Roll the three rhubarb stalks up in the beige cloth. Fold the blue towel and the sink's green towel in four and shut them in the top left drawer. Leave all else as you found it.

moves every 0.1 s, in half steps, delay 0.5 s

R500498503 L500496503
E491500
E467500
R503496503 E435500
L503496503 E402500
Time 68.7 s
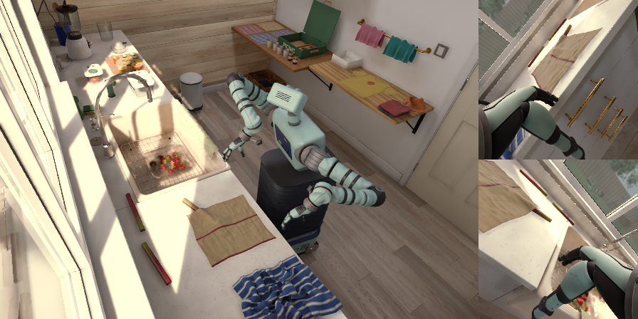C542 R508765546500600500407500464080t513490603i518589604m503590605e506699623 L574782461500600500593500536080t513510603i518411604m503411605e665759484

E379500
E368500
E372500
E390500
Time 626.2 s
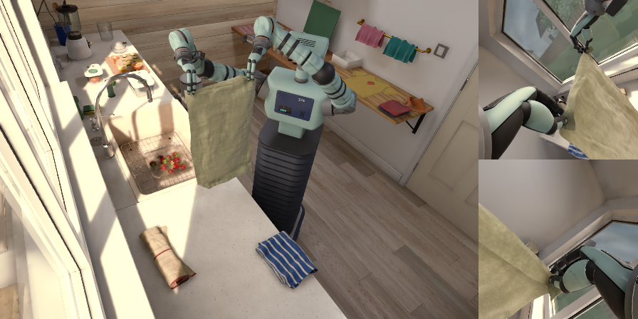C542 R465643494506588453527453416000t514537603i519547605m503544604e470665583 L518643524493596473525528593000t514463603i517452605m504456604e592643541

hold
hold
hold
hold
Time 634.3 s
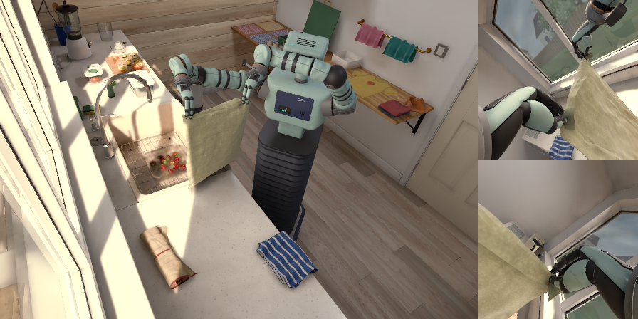C542 R464669493504590457525457413000t514537603i519547605m503544604e461679592 L516669523484596478527526593000t514463603i517451606m504456604e602641532

R520498487500498500500 L520498487499494494500
R518498490 L518498490500496496500
R513498494 L513498494
R506496499500500500500 L508498499499498498500
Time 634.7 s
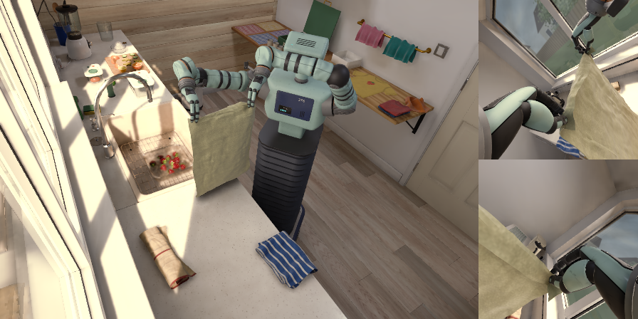C542 R468670489506590457527457414000t514537603i519547605m503544604e463679588 L522670519490597477524525594000t514463603i517451606m504456604e604640531

hold
hold
hold
hold
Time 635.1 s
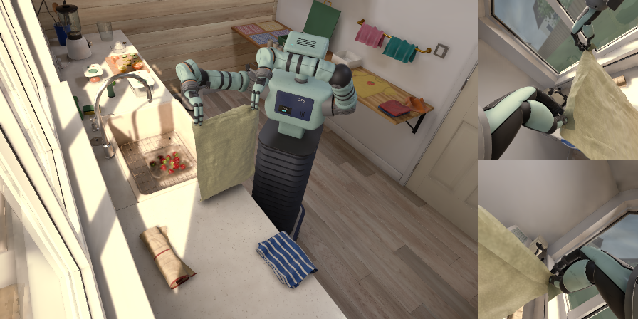C542 R472670486506590457527458414000t514537603i519547605m503544604e464679586 L525670516494597477521524595000t514463603i517451606m504456604e605640531

hold
hold
hold
hold
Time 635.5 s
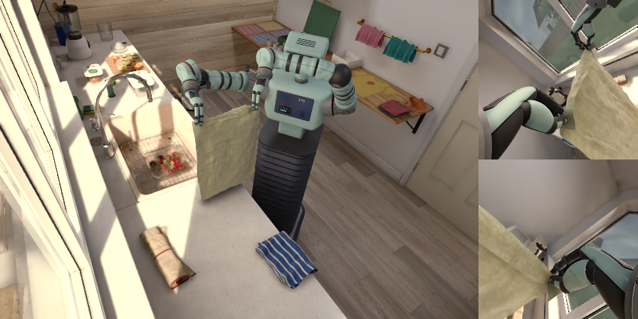C542 R471670486506590458527458414000t514537603i519547605m503544604e464679586 L525670516495597476521524595000t514463603i517451606m504456604e605640531

L503496503
hold
hold
hold
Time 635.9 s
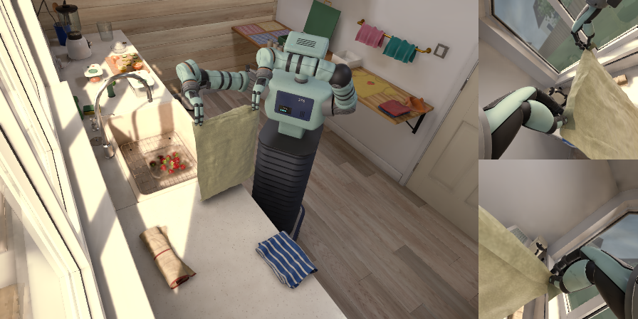C542 R472670486506590458527458414000t514537603i519547605m503544604e464679586 L525670516495597476521524595000t514463603i517451606m504456604e605640531

hold
hold
hold
hold
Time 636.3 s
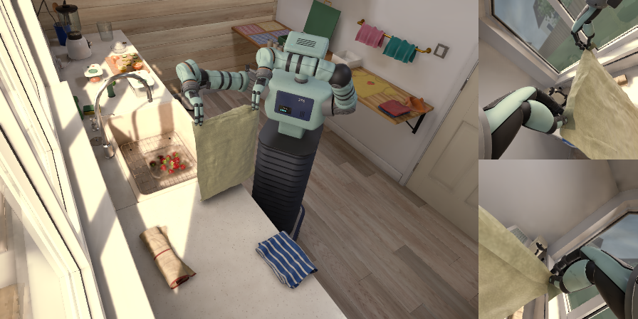C542 R472670486506590458527458414000t514537603i519547605m503544604e464679586 L525670516495597476521524595000t514463603i517451606m504456604e605640531

R500498496 L501498497
R496498491 L497498493
R493498488 L494498487
R492498486 L494498485
R494498485499502503500 L494500485
R496498486 L494500487
R499498487 L498498490
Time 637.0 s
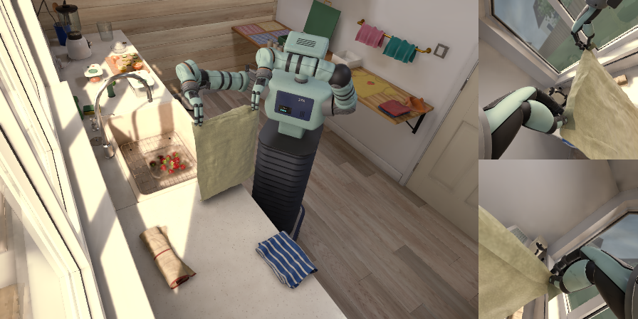C542 R471670485506590457527458414000t514537603i519547605m503544604e464679584 L524670515495597476521524595000t514463603i517451606m504456604e604641531

R502498490 L502498490
R507502491499500503500 L508502488
R510506487499502503500 L512506488
R513510486499502503500 L513512486
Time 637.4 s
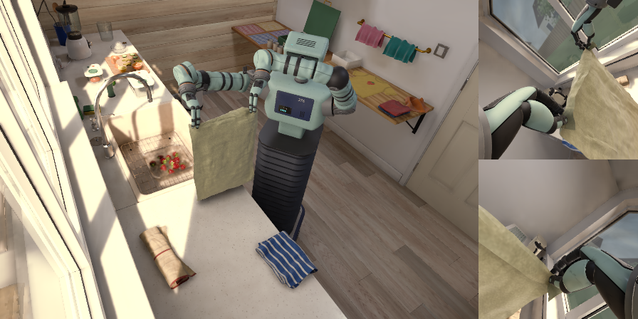C542 R469671481505590457527458414000t514537603i519547605m503544604e466679581 L522671511495597476521524595000t514463603i517451606m504456604e602643530

R515514485497502503500 L514516483
R515520480496504502500 L516520482500498500500
R517526479498504501500 L518524481
R517528479496504502500 L517528479500498500500
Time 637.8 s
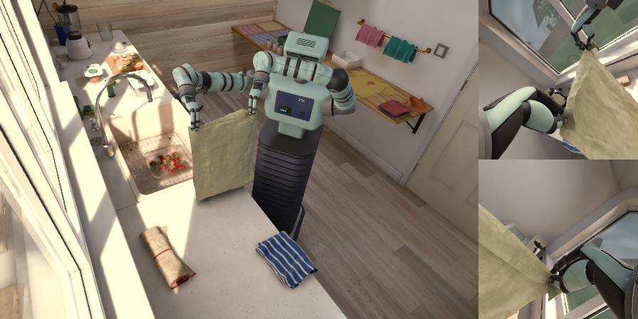C542 R469672478504590457527458414000t514537603i519547605m503544604e468679579 L522672508495597476521524595000t514463603i517451606m504456604e603644528

R518530477496504502500 L518530477
R518532477496506502500 L520532476e513524470
R520534476497506503500 L520534476500498500500
R522534475497504503500 L522534475
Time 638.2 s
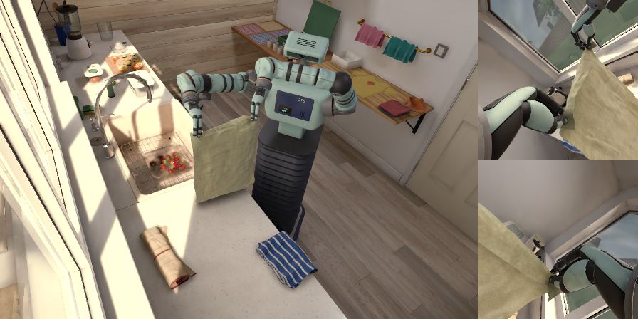C542 R472677474502590456525457414000t514537603i519547605m503544604e468682577 L525677504495597476520524595000t514463603i517451606m504456604e606646524

R520534476494504502500e505514491 L520534476500498500500
R520534476494506502500 L520534476
R518532477496506502500 L520532476
R518530477496504502500 L518530477
